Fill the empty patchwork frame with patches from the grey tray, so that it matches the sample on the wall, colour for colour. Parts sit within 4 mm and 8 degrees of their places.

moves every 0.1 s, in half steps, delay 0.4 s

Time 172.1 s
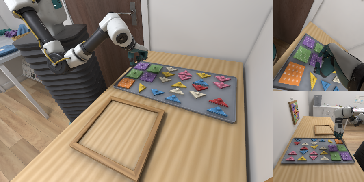C540 R493584403500600500557500582011t517529606i518565608m506544574r490540566l479539560e407563387

R514546579
R510548564
R504542538
R501534521
R500520508
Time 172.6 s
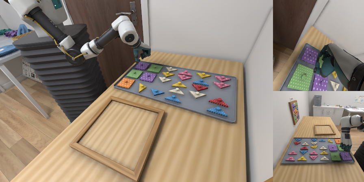C540 R498593428500600500557500582011t517529606i518565608m506544574r490540566l479539560e412567417

hold
hold
hold
R499492501
R499486501
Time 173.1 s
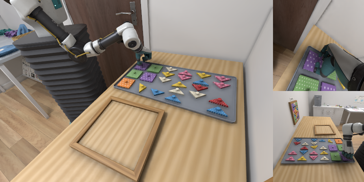C540 R499603435500600500557500582011t517529606i518565608m506544574r490540566l479539560e411567425

R499466501
R499444501
R499428496
R494424486
R492422463
R486424441
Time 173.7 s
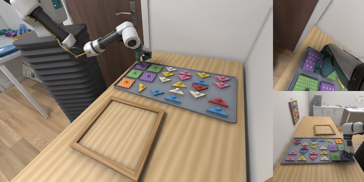C540 R499600435500600500557500582011t517529606i518565608m506544574r490540566l479539560e412567426

R482442417
R477464404
R476482394
R475492393
R476496394
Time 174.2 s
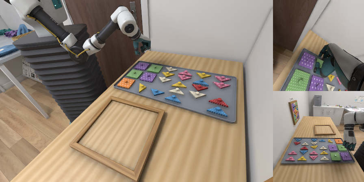C540 R498582428500600500557500582011t517529606i518565608m506544574r490540566l479539560e416565419

R476496394
R475496393
R476498394
R476498391
R476496394
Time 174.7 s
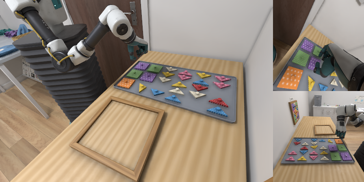C540 R493578402500600500557500582011t517529606i518565608m506544574r490540566l479539560e409562388

R475496393
R476496394
R476498394
R477496395
R479496405
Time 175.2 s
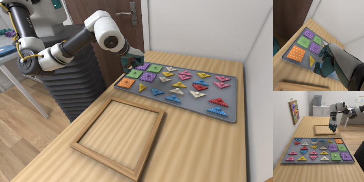C540 R487578374500600500557500582011t517529606i518565608m506544574r490540566l479539560e399548361

R480496418
R484498439
R489496458
R493496479
R496496493
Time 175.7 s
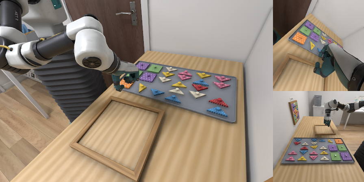C540 R481578348500600500557500582011t517529606i518565608m506544574r490540566l479539560e394534349

hold
hold
hold
R506496531
R510498561
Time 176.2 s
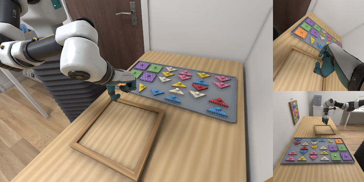C540 R479578337500600500557500582011t517529606i518565608m506544574r490540566l479539560e395531348

R516498589
R518498598
R521502606
R520504607
R520504610
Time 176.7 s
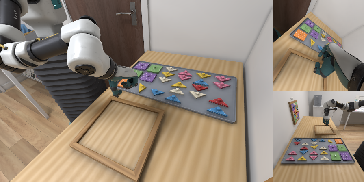C540 R480578345500600500557500582011t517529606i518565608m506544574r490540566l479539560e394532349

R521506609
R523508610
R521510609
R521512609
R521514606
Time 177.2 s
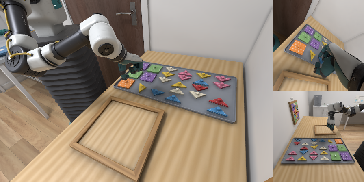C540 R486579371500600500557500582011t517529606i518565608m506544574r490540566l479539560e396545358

R520518607
R520520605
R518524603
R517528602
R518534600
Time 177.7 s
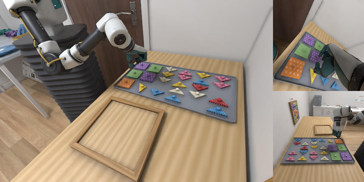C540 R492583398500600500557500582011t517529606i518565608m506544574r490540566l479539560e405560381

R520540596
R516544583
R510546564
R504542538
R501536518
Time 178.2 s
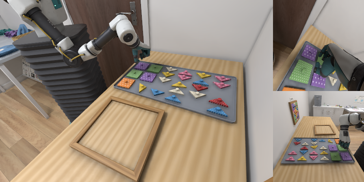C540 R497591423500600500557500582011t517529606i518565608m506544574r490540566l479539560e412567411

R499518507
R499506504
hold
hold
hold
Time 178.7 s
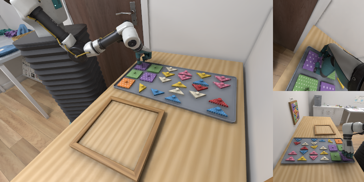C540 R499602435500600500557500582011t517529606i518565608m506544574r490540566l479539560e412567425

R499494501
R499486501
R499466501
R499444501
R497430494
R494426486
R492422463
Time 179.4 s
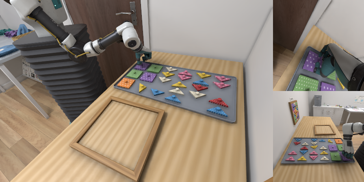C540 R499601435500600500557500582011t517529606i518565608m506544574r490540566l479539560e411567426

R486424441
R482442417
R477462404
R476482394
R476492394
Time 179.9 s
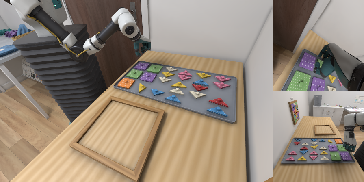C540 R498584430500600500557500582011t517529606i518565608m506544574r490540566l479539560e415566423

R476498394
R476496394
R475498393
R475496393
R475498393
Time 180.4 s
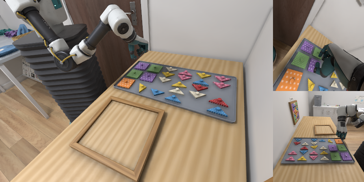C540 R493578405500600500557500582011t517529606i518565608m506544574r490540566l479539560e411563394

R477496393
R476498391
R476496394
R476496394
R476496397
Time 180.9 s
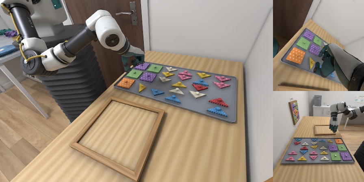C540 R487578377500600500557500582011t517529606i518565608m506544574r490540566l479539560e400551365

R479496405
R482496419
R486496438
R487498456
R493496479
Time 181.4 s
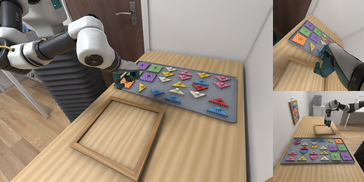C540 R482578350500600500557500582011t517529606i518565608m506544574r490540566l479539560e394536350

hold
R497496503
hold
hold
R504498530
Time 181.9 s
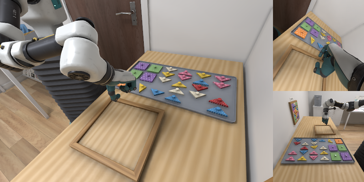C540 R479578337500600500557500582011t517529606i518565608m506544574r490540566l479539560e395531348

R511498559
R516498586
R518498600
R520502607
R523502607
R521504609
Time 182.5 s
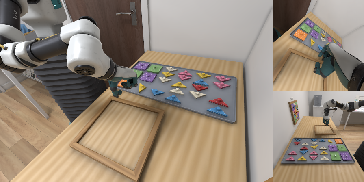C540 R481578345500600500557500582011t517529606i518565608m506544574r490540566l479539560e394532348

R521506609
R521508609
R521510609
R520512607
R520514605
